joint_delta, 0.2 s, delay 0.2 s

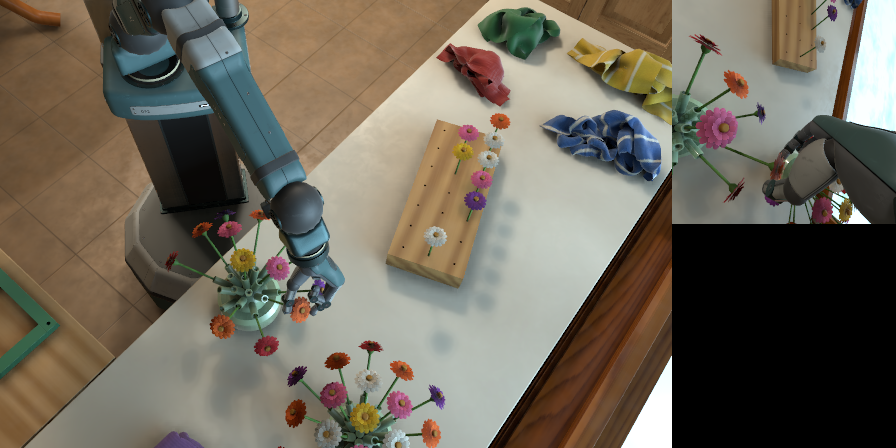R joints -24 41 76 44 -79, 655 232 206, 38 -48 -79, -1 85 -52, 23, tips 16 19 124, 15 70 125, 6 44 66. Torso joints 618. Base. Camera 1047 192 1177, -49 11 -87, 18 98 3

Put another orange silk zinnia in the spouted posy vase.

R505492549465489485t499505499i501495499m500500500 B500500500
